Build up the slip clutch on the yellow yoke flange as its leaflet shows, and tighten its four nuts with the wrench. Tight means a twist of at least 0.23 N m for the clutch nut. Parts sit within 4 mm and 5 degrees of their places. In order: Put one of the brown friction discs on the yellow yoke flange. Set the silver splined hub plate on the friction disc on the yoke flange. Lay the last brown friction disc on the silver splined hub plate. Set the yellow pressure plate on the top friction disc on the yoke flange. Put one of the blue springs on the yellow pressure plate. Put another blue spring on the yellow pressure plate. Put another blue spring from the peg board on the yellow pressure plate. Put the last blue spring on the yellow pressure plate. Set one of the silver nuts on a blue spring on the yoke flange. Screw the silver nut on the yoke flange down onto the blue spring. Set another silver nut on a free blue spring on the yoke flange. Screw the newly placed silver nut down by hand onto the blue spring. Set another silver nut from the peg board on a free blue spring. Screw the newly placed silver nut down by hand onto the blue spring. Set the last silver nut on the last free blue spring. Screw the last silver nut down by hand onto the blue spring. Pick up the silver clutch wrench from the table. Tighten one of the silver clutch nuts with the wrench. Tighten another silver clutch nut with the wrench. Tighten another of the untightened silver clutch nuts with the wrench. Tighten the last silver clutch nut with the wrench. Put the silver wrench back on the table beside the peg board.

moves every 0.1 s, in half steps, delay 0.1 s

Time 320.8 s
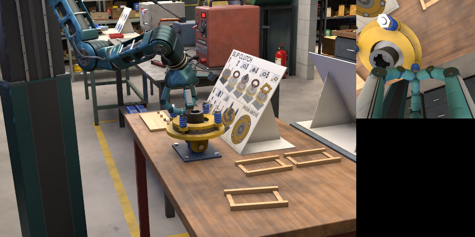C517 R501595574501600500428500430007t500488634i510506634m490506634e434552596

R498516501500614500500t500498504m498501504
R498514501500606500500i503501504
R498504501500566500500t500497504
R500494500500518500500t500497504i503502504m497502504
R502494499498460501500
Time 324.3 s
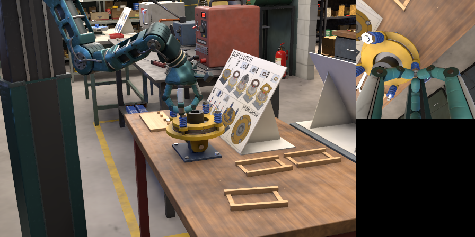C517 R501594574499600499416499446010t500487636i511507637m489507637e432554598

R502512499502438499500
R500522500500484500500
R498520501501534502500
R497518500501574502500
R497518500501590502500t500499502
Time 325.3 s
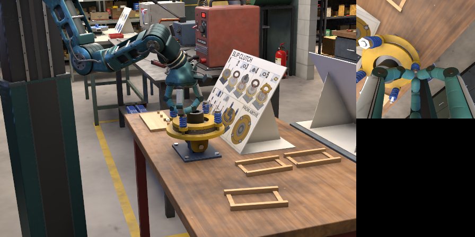C517 R501594574500600500407500463009t500488637i511506637m489506637e430555599

Rt500499500i500500499m500500499
R498498501m501500498
Rt500501499
Rt500501499
hold
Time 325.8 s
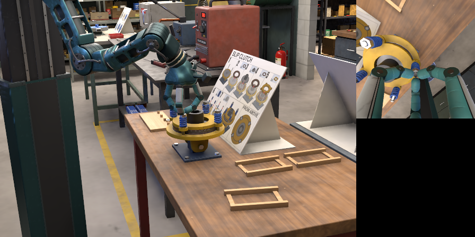C517 R501594574500600500407500464010t500486638i511507637m489506636e430555600

hold
R500494500t500497499i502501500m498501500
R500486500499498498500t500492499i507504500m493504500
R498468504497490492500t500490500i509505500m491505500
R497452512492478483500i507504500
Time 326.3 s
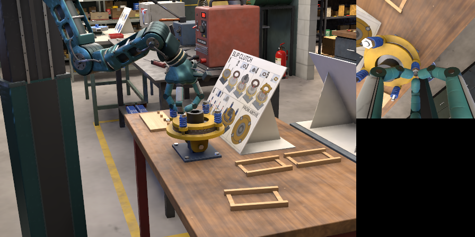C517 R501592574500600500407500463014t500484636i513508636m487507636e430555600

R492454526486466475500
R489468536483460468500
R487480547479456466500
R487490552478456464500
R487498557478458467500
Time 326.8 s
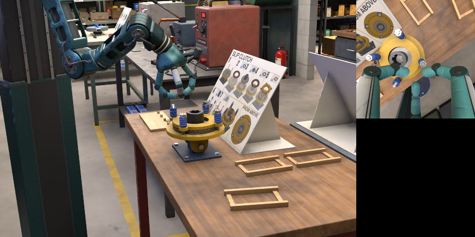C517 R500582581526596490425514435030t500477637i520512637m480512636e421559605

R488504561479458468500
R486510568480458470500
R485516574482460473500
R484522579485460476500
R483528585487460480500
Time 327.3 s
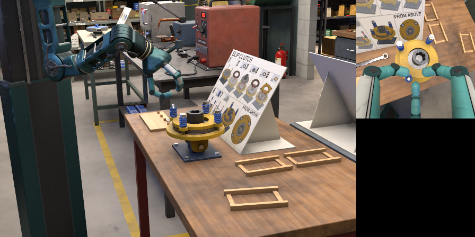C517 R497583599557581489461515409030t500477637i520512637m480512636e402562617

R484534592492462486500
R485538596497464492500
R483542598500468500500
R485544596503472510500
R486546595504476522500
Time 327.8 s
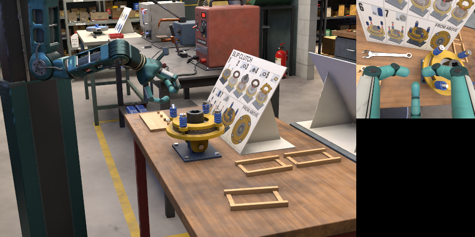C517 R493593625567574505495511401030t500477637i520512637m480512636e390561620

R488548594503480530500
R489548588500486537500
R489550583498490541500
R493550578495494546500
R495550571489498548500
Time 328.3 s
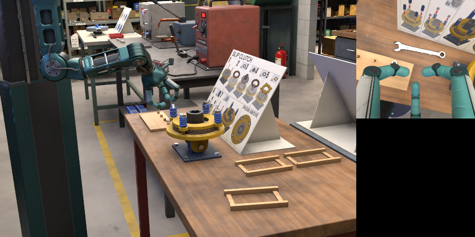C517 R489606650542590514507512401030t500477637i520512637m480512636e401562617

R497550560485502546500
R496548548484502542500
R497538530487500530500
R498524514493500518500
R498512504496500508500
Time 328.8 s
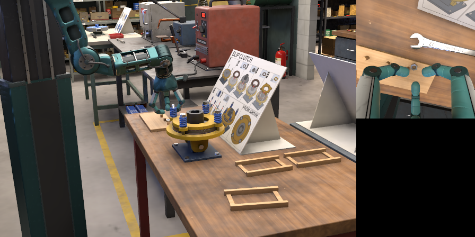C517 R487620664504600502504501400030t500477637i520512637m480512636e423559625

R498504501
hold
hold
hold
R502516499501502502500
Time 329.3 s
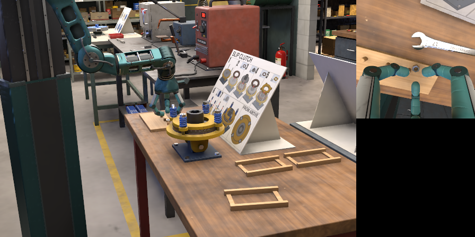C517 R487621665500600500504500400030t500477637i520512637m480512636e425558626

R502532499
R500532500500502500500
R500524500
R500516500
R500510500
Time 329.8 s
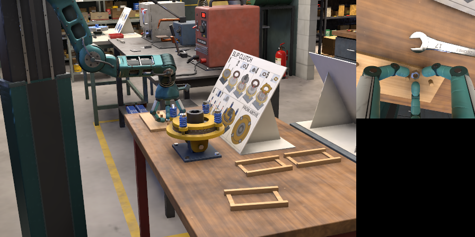C517 R487628664500600500503500400030t500477637i520512637m480512636e426558626

hold
hold
Rt500503500i498499500m502499500
Rt500505500i496498500m504498500
Rt500505500
Rt500504500i496498500m504498500
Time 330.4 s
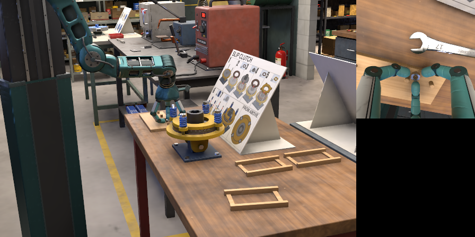C517 R487629665500600500503500400026t500480636i519511636m481511636e426557626

Rt500503500i496498500m504498500
Rt500503500i496498500m504498500
Rt500503500i496498500m504498500
Rt500499500i500500501m500500501
Rt500500499i498499498m502499498
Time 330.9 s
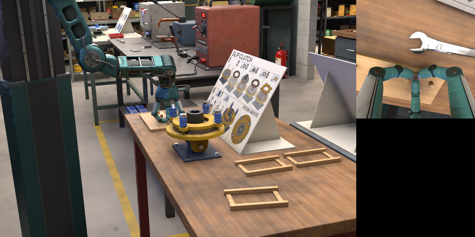C517 R487629664500600500503500400015t500484636i514508636m486508636e426557626

Rt500502498i495497497m504497497
Ri496497497
Rt500503499
hold
hold
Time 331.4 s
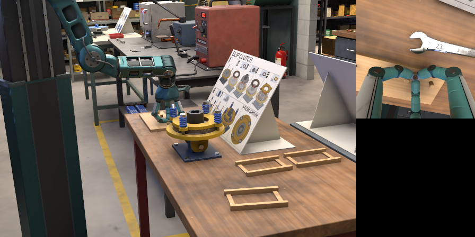C517 R487629664500600500503500400014t500484635i513507635m487507635e426557626

R500496500
R500488500502500499500
R500470497504502495500
R500452493508504487500
R499446478514506472500
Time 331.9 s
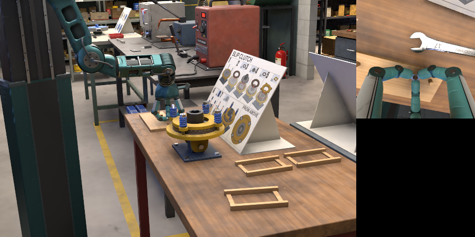C517 R487626664501600501502501400014t500485636i513507635m487508635e425558625

R499448461521508457500
R499448446523508450500
R501448437520510450500
R503448430514512452500
R507446422509514456500
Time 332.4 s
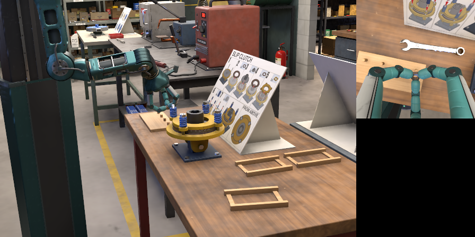C517 R488611654538591517499519402014t500485636i513507635m487508635e401562617

R510444413503516463500
R509444406495518474500
R512446402488518491500
R513450400486518508500
R517456405486516525500
